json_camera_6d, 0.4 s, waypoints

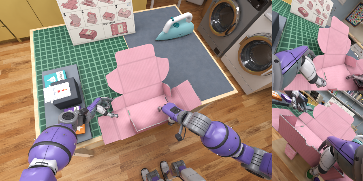R 144 133 729, -7 42 90, -56 -77 31, 45, tips 15 6 124, 15 87 125, 6 44 73, -10 41 65. L -105 84 692, 85 22 48, 21 69 -69, 54, tips 15 0 124, 15 -94 125, 6 -44 74, -10 -41 66. Base. Camera 719, 6 -44 -90
{"right": {"position": [0.144, 0.133, 0.729], "rotation": [-0.824, 0.485, -0.292, -0.561, -0.766, 0.313], "gripper": 0.045, "thumb": [0.015, 0.006, 0.124], "index": [0.015, 0.087, 0.125], "middle": [0.006, 0.044, 0.073], "ring": [-0.010, 0.041, 0.065]}, "left": {"position": [-0.105, 0.084, 0.692], "rotation": [0.484, -0.687, -0.542, 0.211, 0.693, -0.690], "gripper": 0.054, "thumb": [0.015, 0.000, 0.124], "index": [0.015, -0.094, 0.125], "middle": [0.006, -0.044, 0.074], "ring": [-0.010, -0.041, 0.066]}, "base": [0.000, 0.000, 0.000]}

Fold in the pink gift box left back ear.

{"right": {"position": [0.145, 0.137, 0.734], "rotation": [-0.824, 0.486, -0.291, -0.564, -0.756, 0.333], "gripper": 0.043, "thumb": [0.015, 0.006, 0.124], "index": [0.015, 0.086, 0.125], "middle": [0.006, 0.044, 0.072], "ring": [-0.010, 0.041, 0.065]}, "left": {"position": [-0.072, 0.092, 0.668], "rotation": [0.518, -0.668, -0.534, 0.320, 0.731, -0.603], "gripper": 0.053, "thumb": [0.015, 0.000, 0.124], "index": [0.015, -0.093, 0.125], "middle": [0.006, -0.044, 0.075], "ring": [-0.010, -0.041, 0.066]}, "base": [0.000, 0.000, 0.000]}
